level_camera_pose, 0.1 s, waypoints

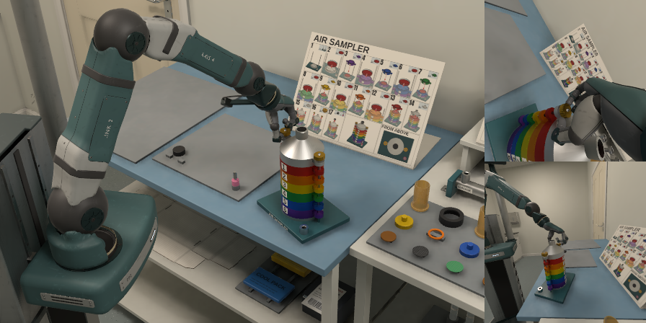R 62 884 1407, 19 97 -12, 52 0 85, 18, tips 17 24 107, 17 70 108, 6 44 74. Base. Camera 1085, -3 56 83, 100 6 0
R515721602519597488552500585018t500500500i500500500m500500500 B500500500

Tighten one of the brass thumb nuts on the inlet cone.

R515721602520597488552500585013t501506500i501494500
